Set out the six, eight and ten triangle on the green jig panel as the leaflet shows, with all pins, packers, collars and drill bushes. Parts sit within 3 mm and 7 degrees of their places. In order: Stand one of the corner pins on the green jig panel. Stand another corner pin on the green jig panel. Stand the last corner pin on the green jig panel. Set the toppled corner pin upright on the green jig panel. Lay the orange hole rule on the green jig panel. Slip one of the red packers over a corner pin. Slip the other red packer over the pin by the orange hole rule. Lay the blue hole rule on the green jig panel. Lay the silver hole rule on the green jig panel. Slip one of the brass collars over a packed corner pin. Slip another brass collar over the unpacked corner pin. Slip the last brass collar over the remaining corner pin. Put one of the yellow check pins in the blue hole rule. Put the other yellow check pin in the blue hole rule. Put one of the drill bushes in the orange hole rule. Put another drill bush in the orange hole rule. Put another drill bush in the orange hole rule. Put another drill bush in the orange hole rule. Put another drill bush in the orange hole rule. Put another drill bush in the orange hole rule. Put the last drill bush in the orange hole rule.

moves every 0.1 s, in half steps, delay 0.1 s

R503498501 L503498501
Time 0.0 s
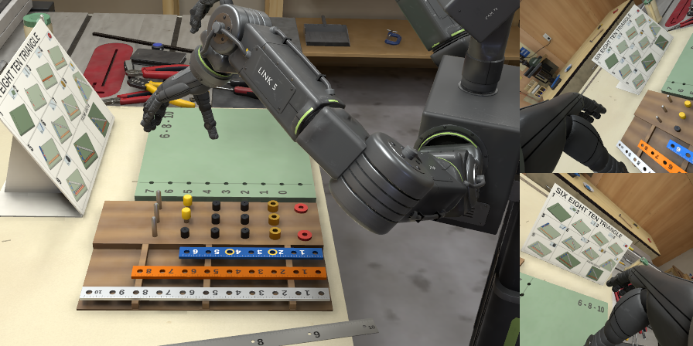C532 R483630581500600500406500535081t513490603i518589604m503590605r489590602l476588586e574593606 L475632482500600500594500465080t513510603i518411604m503410605r489410602l476412586e540612417

R503494501 L503494501
R503480501e497484499 L503480501e499480503
R504462501e498466501 L504460501e499462503
R504442501e497450499 L504442501e499446503
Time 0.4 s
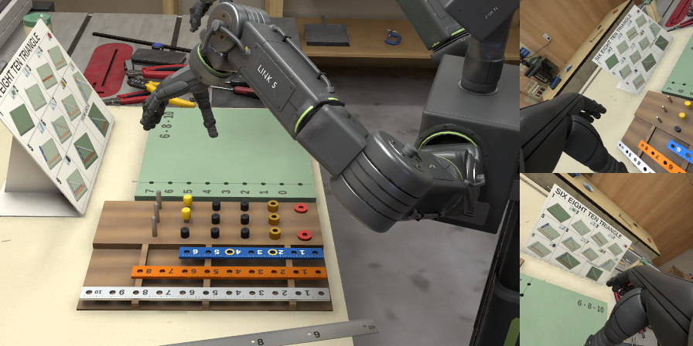C532 R483628581500600500406500535081t513490603i518589604m503590605r489590602l476588586e573593606 L475630482500600500594500465080t513510603i518411604m503410605r489410602l476412586e540611417

R505434503e497444499 L505434503e499440504
R505436503e497444499 L505436503e497440503
R503440501e497444499 L503438501e499440503
R503444501e497444499 L503444501e498444501
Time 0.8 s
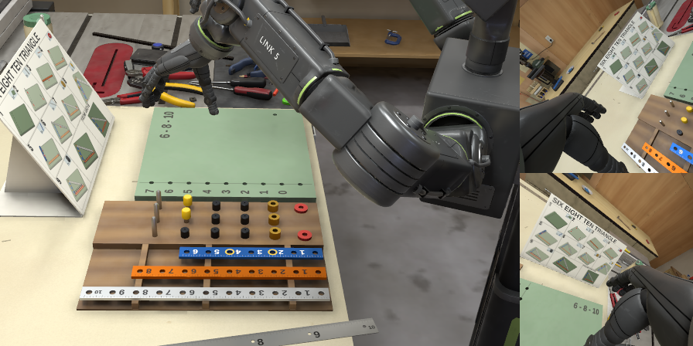C532 R483618581500600500406500535081t513490603i518589604m503590605r489590602l476588586e574584606 L475620482500600500594500465080t513510603i518411604m503410605r489410602l476412586e540602417

R503454501e498446501 L503454501e497448499
R504470501e499462503 L503470501e497464499
hold
hold
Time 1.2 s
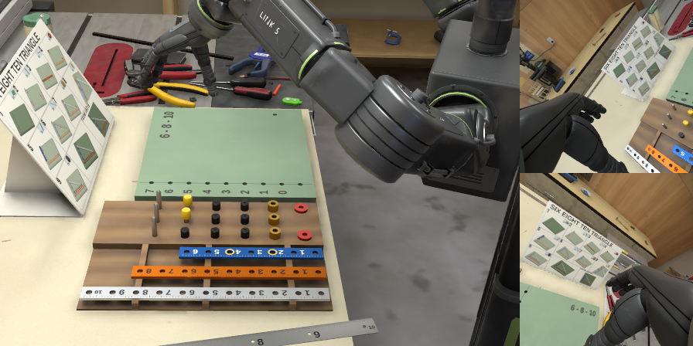C532 R483612581500600500406500535081t513490603i518589604m503590605r489590602l476588586e574575606 L475613482500600500594500465080t513510603i518411604m503410605r489410602l476412586e540594417

hold
hold
hold
hold
B499501503
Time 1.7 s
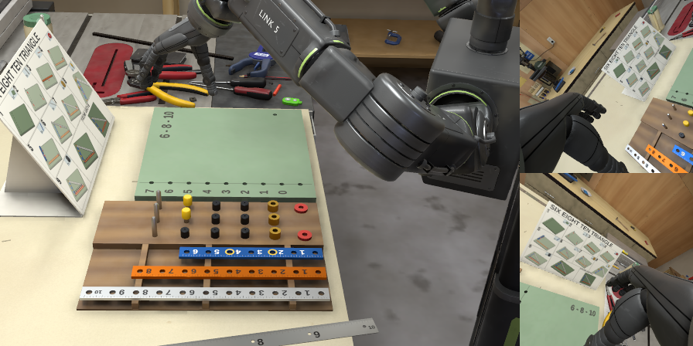C532 R483611581500600500406500535081t513490603i518589604m503590605r489590602l476588586e574574606 L475613482500600500594500465080t513510603i518411604m503410605r489410602l476412586e540593417

B496502512
L504498501 B491505526
B486507541
B481510554
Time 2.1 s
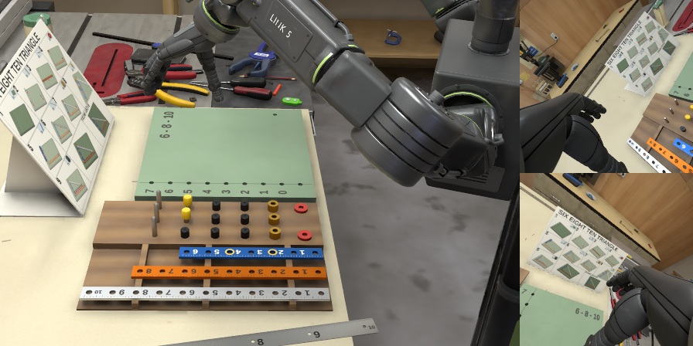C532 R481612574500600500405500530081t513490603i518589604m503590605r489590602l476588586e572574604 L478613474501600500595499470080t513510603i518411604m503410605r489410602l476412586e545593413

B477511564
B475513571
B474513575
B474513576
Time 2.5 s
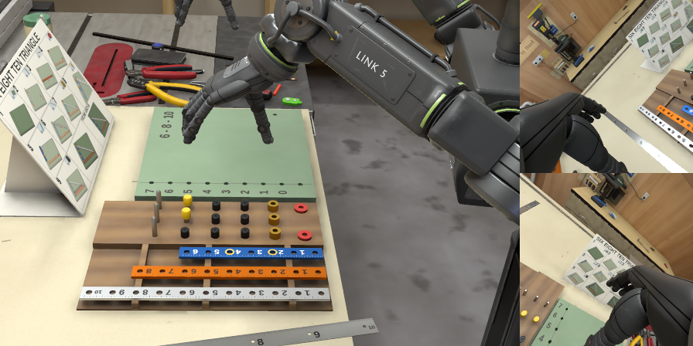C532 R481611538500600500401500511081t513490603i518589604m503590605r489590602l476588586e564574588 L497613440500600500599500489080t513510603i518411604m503410605r489410602l476412586e572593395

B474512573
B477511566
B480510557
R500500506 B484508545
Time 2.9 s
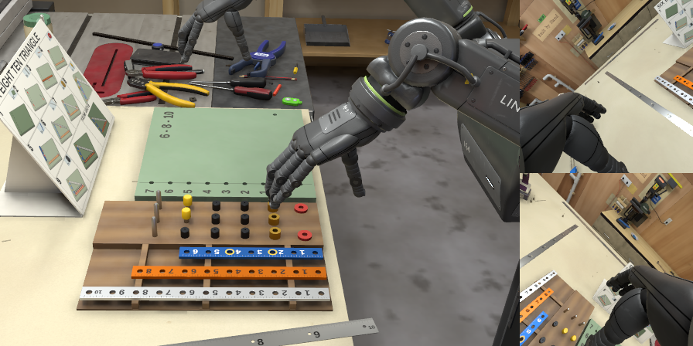C532 R487611506500600500400500493081t513490603i518589604m503590605r489590602l476588586e558574567 L520613413500600501600500507080t513510603i518411604m503410605r489410602l476412586e606593381

B489506532
B495503517
hold
hold
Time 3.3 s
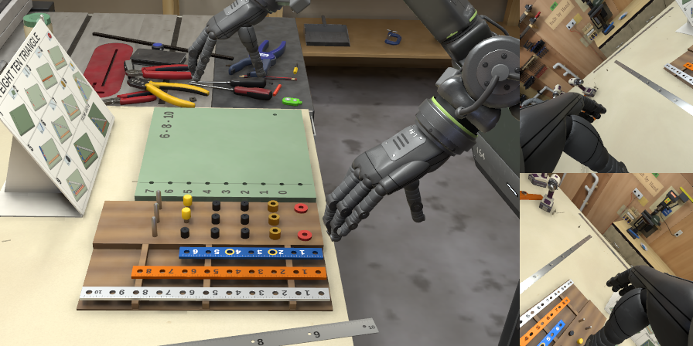C532 R492611489500600500401500483081t513490603i518589604m503590605r489590602l476588586e557575557 L535613400500600501599500517080t513510603i518411604m503410605r489410602l476412586e624593377

hold
hold
hold
hold
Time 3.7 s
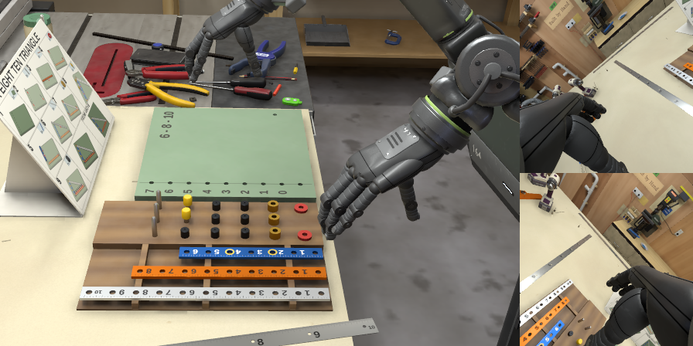C532 R491611490500600500401500483081t513490603i518589604m503590605r489590602l476588586e557575557 L534613401500600500599500517080t513510603i518411604m503410605r489410602l476412586e624593377

hold
hold
hold
hold
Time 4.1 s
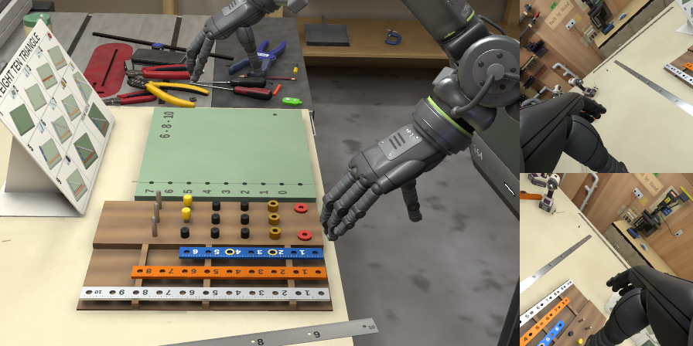C532 R491611490500600500401500483081t513490603i518589604m503590605r489590602l476588586e557575557 L535613401500600500599500517080t513510603i518411604m503410605r489410602l476412586e624593377

hold
hold
Rr500498500
Ri501500500m501500500r500479500l501492504
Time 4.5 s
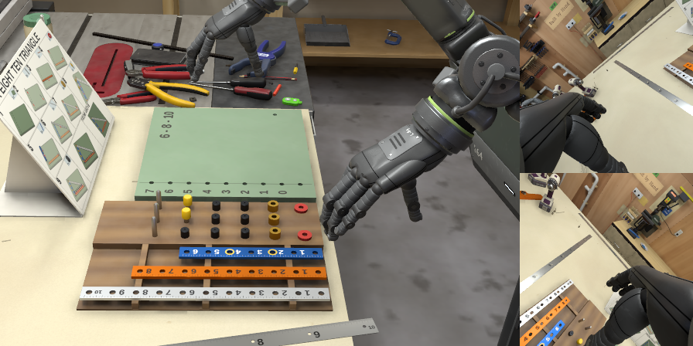C532 R492611490500600500401500483081t513490603i518589604m503590605r489590602l476588586e557574557 L535613400500600500599500517080t513510603i518411604m503410605r489410602l476412586e624593377

Ri502500500r501454487l503466504
Rm502500500r502450465l506448486
Rr502467455l505456465
Rr501490469l503479463
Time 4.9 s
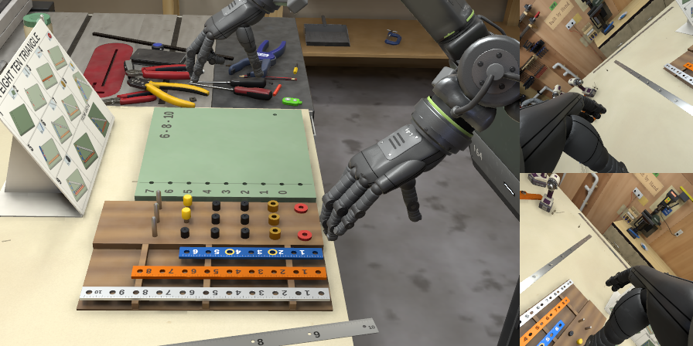C532 R491611490500600500401500483081t513490603i520589604m505590605r491538579l480543583e557574557 L535613401500600500599500517080t513510603i518411604m503410605r489410602l476412586e624593377

Rr501499486l500497477
Rr500500496
R501500504l500500497
R496510508r500500499l501500498
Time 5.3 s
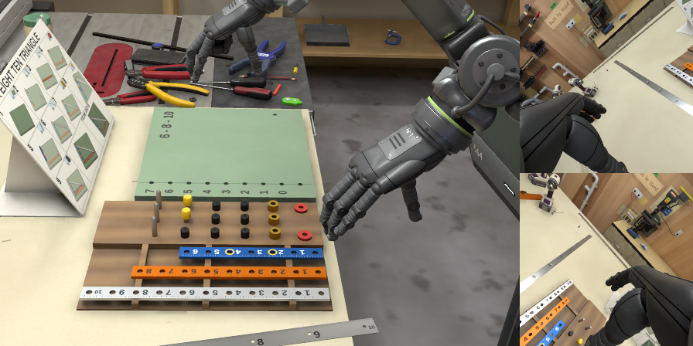C532 R492611490500600500401500483081t513489603i520589604m505590605r492534557l482533551e557574557 L535613400500600500599500517080t513510603i518411604m503410605r489410602l476412586e624593377

R482530514497498499500e475528514
R461562530497496497500e455556529
R442598546494494496500e438590548
R425632567494496496500e430620563
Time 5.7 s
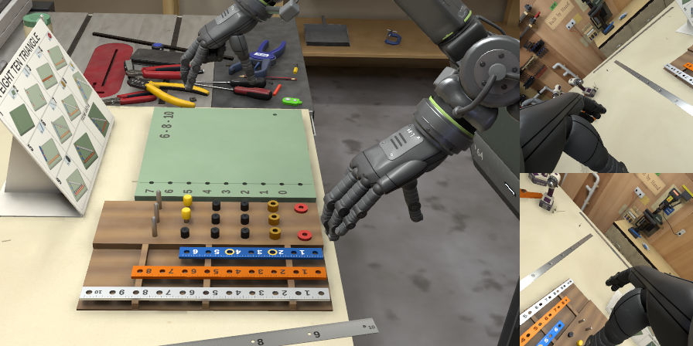C532 R488617492501600499402501482081t513489603i520589604m505590605r492534556l482533550e554578559 L535613400500600500599500517080t513510603i518411604m503410605r489410602l476412586e624593377

R417660588493498498500e434644576
R420678610494504500500e448660586
R430686628496508501500e472664593
R447680639501510504500e488656586
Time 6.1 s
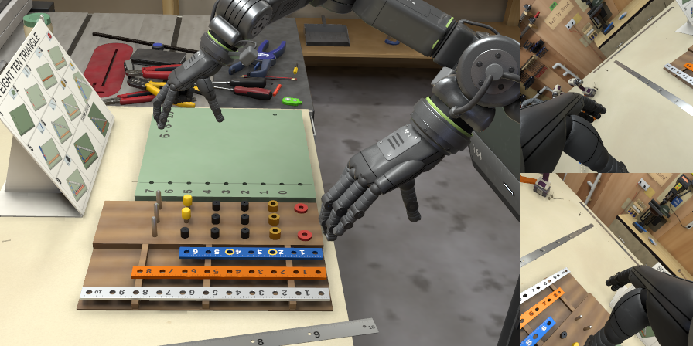C532 R474643506503600496402502481081t513489603i520589604m505590605r492534556l482533550e544599571 L534613401500600500599500517080t513510603i518411604m503410605r489410602l476412586e624593377

R463664638506512504500e507634578
R479634623508512506500e517610566
R491596594508510504500e517574545
R498556558e513544527
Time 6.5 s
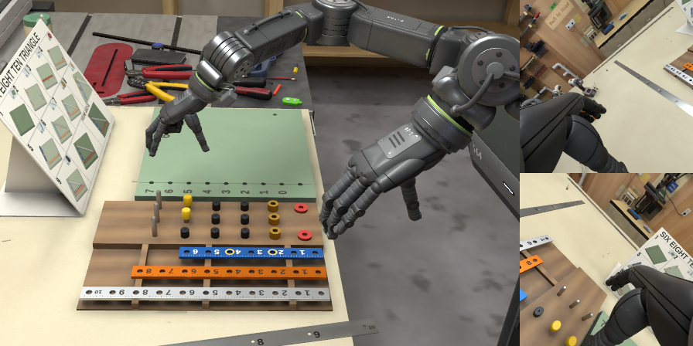C532 R468669528501600498401500487081t513489603i520589604m505590605r492534556l482533550e543622585 L535613401500600500599500517080t513510603i518411604m503410605r489410602l476412586e624593377

hold
hold
hold
hold
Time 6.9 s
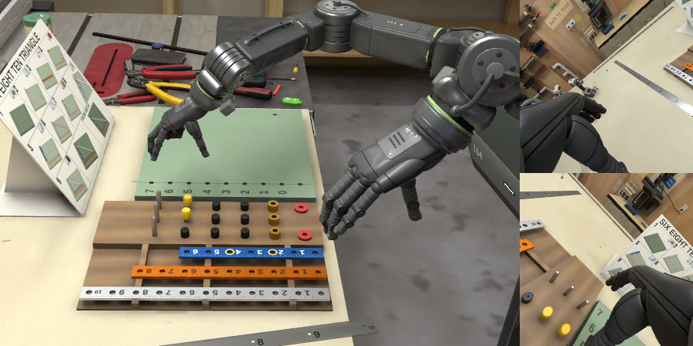C532 R467674533500600500401500489081t513489603i520589604m505590605r492534556l482533550e545628589 L535613401500600500599500517080t513510603i518411604m503410605r489410602l476412586e624593377

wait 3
R503498501
hold
R504498501
hold
hold
R503498501
hold
R501502502t500503501i500495501m500497500
R490516501t500508501i500489501m500492500
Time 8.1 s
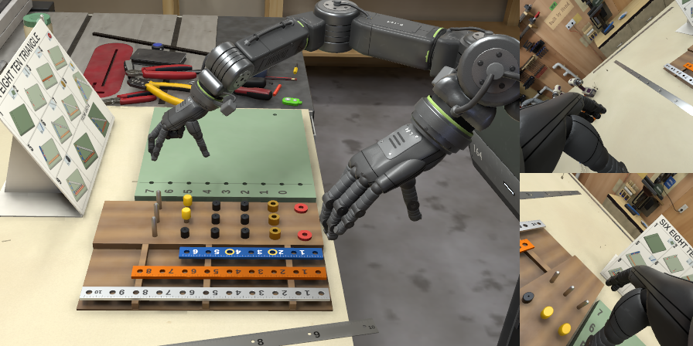C532 R467674533500600500401500489081t513489603i520589604m505590605r492534556l482533550e545628589 L535613401500600500599500517080t513510603i518411604m503410605r489410602l476412586e624593377

R479538499t500512501i500486501m500488500
R461566496t500512500i500488500m500488500
R448586494503500501500t500511500i500489500m500488500
R450584495t500512500i500489500m500488500
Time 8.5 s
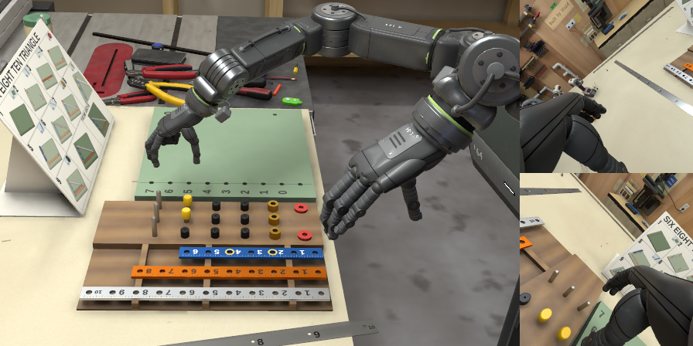C532 R464679532500600500401500489063t513501605i520574606m505578605r492534556l482533550e544630586 L535613401500600500599500517080t513510603i518411604m503410605r489410602l476412586e624593377

R459570497t500514500i500489500m500488500
R477542499t500513500i500490500m500488500
Ri500494500m500495500
Rt500503500m500495500
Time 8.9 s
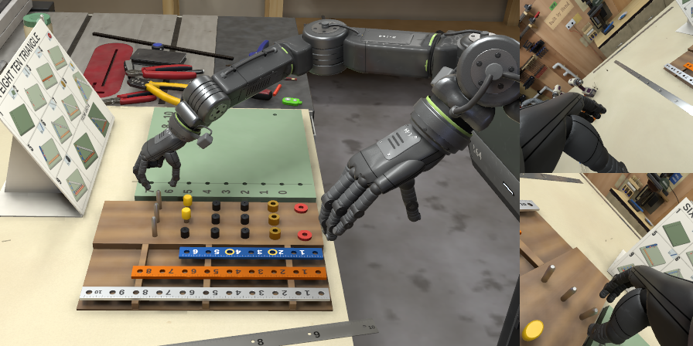C532 R457691532500600501401501489034t513516605i520561606m505563605r492534556l482533550e540636579 L534613401500600500599500517080t513510603i518411604m503410605r489410602l476412586e624593377

Ri500498500m500498500
Rt501509498i500494499m500494499r500500498l500500499
Rt500502499i500498499m500498499r500500499l499500500
R502506499t499500500i500501500m500499500l500500501
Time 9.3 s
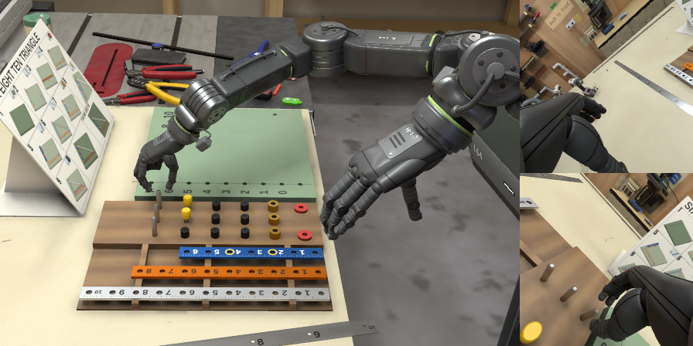C532 R456692532500600501401500489026t513519605i520558606m505559605r492534556l482533550e540637578 L535613401500600500599500517080t513510603i518411604m503410605r489410602l476412586e624593377

R502518499498500501500t499497501m500501501r500500501l500500501
R502528499
R502530499
R502524499t500505500i500495500m500494500
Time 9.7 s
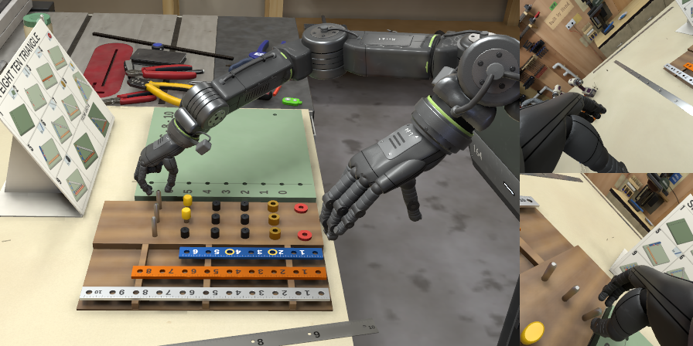C532 R456694531500600500401500489024t512521604i520557605m505558606r492534555l482533550e540638578 L535613401500600500599500517080t513510603i518411604m503410605r489410602l476412586e624593377

Rt500506500
R503506501i500495500m500494500
Rt500505500i500494500m500494500
Rt500504500i500495500m500494500
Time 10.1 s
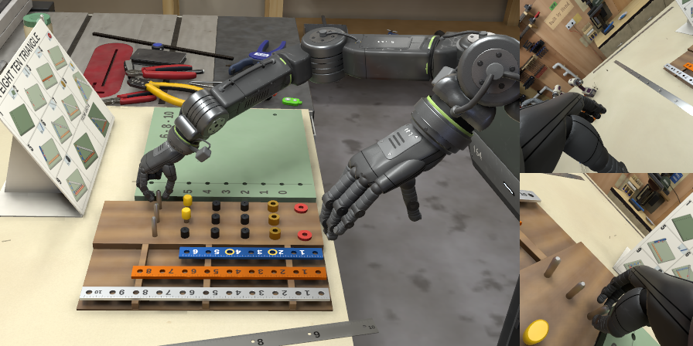C532 R456698531500600500401500489015t512525605i520553605m505553606r492534556l482533550e540639577 L535613401500600500599500517080t513510603i518411604m503410605r489410602l476412586e624593377

Rt500504500i500494500m500494500
Rt500505500i500494500m500494500
Rt500502500i500494500m500495499
Rt500504499i500498499m500498499
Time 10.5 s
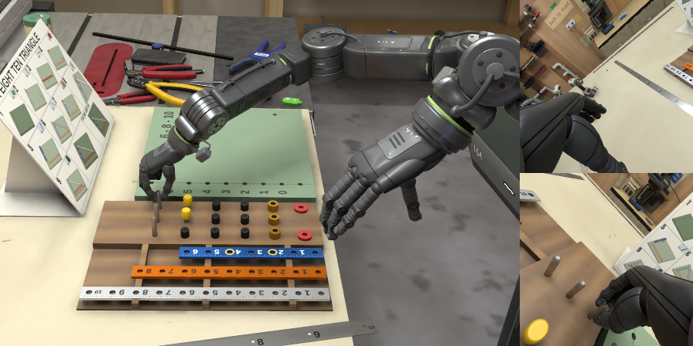C532 R456698531500600500401500489004t513529605i520547606m505546606r492534556l482533550e540639577 L535613401500600500599500517080t513510603i518411604m503410605r489410602l476412586e624593377

Rt501509497i499497498m499497498r500500498l500500498
R503492501t501514495i498495497m499495497l501500498
R503478501t502512495i499498497r500500497
R503464503t502510497i499499498m500497498l501500498e496478501
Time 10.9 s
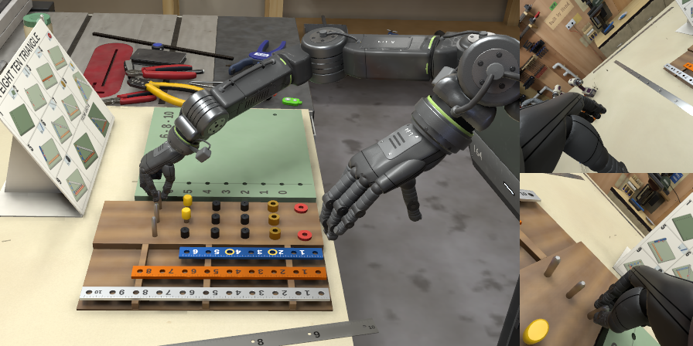C532 R456698531500600500401500489002t512529605i520544606m505544606r492534555l482533549e540639577 L535613401500600500599500517080t513510603i518411604m503410605r489410602l476412586e624593377

R504454505t502508497i499497497r500500498
R507456523501500502500t500507498i499495498r500500498l500500498
R511464553499500504500t499506498r500500498l500500498
R517476583498500507500
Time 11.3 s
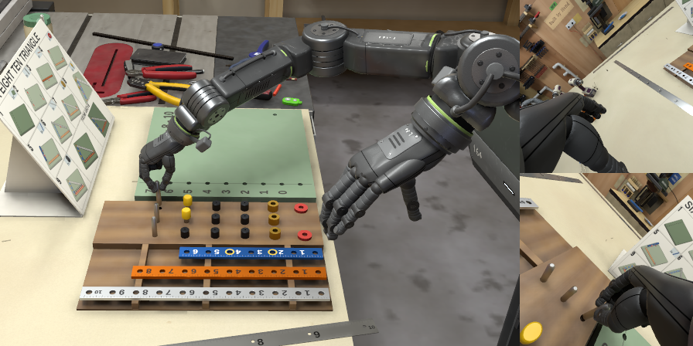C532 R456692532499600500401499489001t514532604i520547605m505545605r492534552l483533547e541636579 L535613401500600500599500517080t513510603i518411604m503410605r489410602l476412586e624593376

R520488605499500509500r500500498l500500498
R520500601499500509500
R515508579
R509510547r500501498l500501499
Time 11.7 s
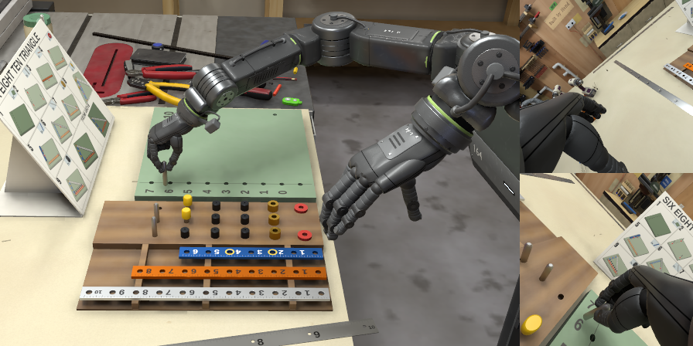C532 R459689547495600500401495489001t513532604i520546606m505545605r492534550l482533545e547635591 L535613401500600500599500517080t513510603i518411604m503410605r489410602l476412586e624593376

R506508523
hold
hold
Rt499507498r499501499l500501499
